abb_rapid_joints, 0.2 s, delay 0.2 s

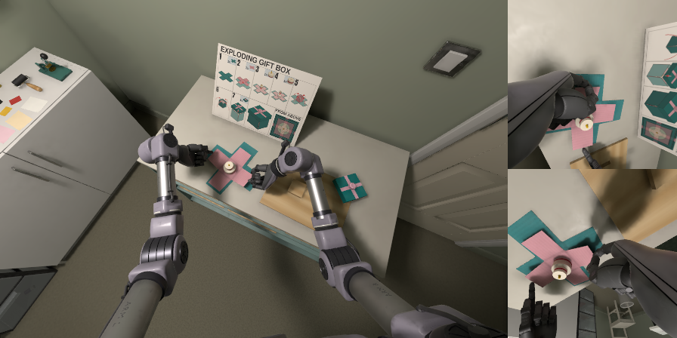R joints 12 1 83 -138 90 -59, 488 -26 97, 33 91 -24, -33 -13 -94, 0, tips 32 78 95, 27 114 120, 5 40 64, -11 37 59, -27 37 55. L joints 31 -3 67 37 -87 84, 603 86 93, 0 -97 -25, -26 -24 93, 0, tips 33 -78 94, 27 -113 120, 5 -40 64, -11 -37 59, -27 -36 54. Torso joints 676. Base. Head -10 68. Camera 216 -10 804, 37 -7 -93, -17 -98 0
T_ROB_R: MoveAbsJ [11.7,1.3,83.5,-138.0,90.4,-59.4], vmax, fine, tool0;
T_ROB_R: g_MoveTo 0.0;
T_ROB_R: Set_thumb [32.5,77.9,94.6];
T_ROB_R: Set_index [26.8,113.7,119.6];
T_ROB_R: Set_middle [5.0,40.4,64.2];
T_ROB_R: Set_ring [-11.2,37.3,58.6];
T_ROB_R: Set_little [-26.9,36.6,54.5];
T_ROB_L: MoveAbsJ [31.2,-2.5,67.0,36.5,-86.5,83.9], vmax, fine, tool0;
T_ROB_L: g_MoveTo 0.0;
T_ROB_L: Set_thumb [32.8,-78.0,94.3];
T_ROB_L: Set_index [26.7,-112.8,120.3];
T_ROB_L: Set_middle [5.0,-40.0,64.3];
T_ROB_L: Set_ring [-11.2,-37.3,58.5];
T_ROB_L: Set_little [-26.8,-36.0,54.3];
Set_torso [676.2];
Set_base [0.0,0.0,0.0];
Set_head [-10.0,67.9];

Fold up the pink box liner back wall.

T_ROB_R: MoveAbsJ [13.1,0.4,84.2,-138.6,91.8,-58.2], vmax, fine, tool0;
T_ROB_R: Set_thumb [32.9,78.0,95.3];
T_ROB_R: Set_index [25.7,107.7,122.1];
T_ROB_R: Set_middle [5.0,40.1,64.3];
T_ROB_R: Set_ring [-11.0,37.3,58.9];
T_ROB_R: Set_little [-26.6,36.6,54.5];
T_ROB_L: MoveAbsJ [29.7,-3.3,72.0,36.1,-89.5,86.2], vmax, fine, tool0;
T_ROB_L: Set_thumb [33.6,-78.4,94.6];
T_ROB_L: Set_index [25.7,-107.1,122.5];
T_ROB_L: Set_middle [5.0,-39.7,64.3];
T_ROB_L: Set_ring [-10.9,-37.4,58.5];
T_ROB_L: Set_little [-26.8,-36.0,54.5];
Set_base [0.0,0.1,0.0];
